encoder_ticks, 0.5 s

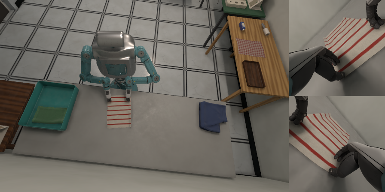R joints 21 24 -54 130 -6 -97 56, 370 -91 816, -1 0 -100, 100 0 -1, 35, tips 15 22 124, 21 71 125, 4 71 125. L joints 40 34 -73 131 6 -97 77, 369 99 816, -2 -1 -100, -100 0 2, 34, tips 16 -22 124, 21 -71 125, 4 -72 125. Torso joints 291. Base. Camera 927 160 2195, -38 8 -92, 6 100 6
2284,2317,1435,3526,1976,939,2686,35,15,22,124,21,71,125,4,71,125,2505,2438,1215,3537,2116,950,2925,34,16,-22,124,21,-71,125,4,-72,125,291,0,0,2048

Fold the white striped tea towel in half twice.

2285,2317,1438,3515,1981,948,2685,0,17,42,119,21,56,122,4,62,123,2507,2436,1218,3526,2124,955,2922,3,16,-42,119,21,-57,122,4,-64,123,290,0,0,2048
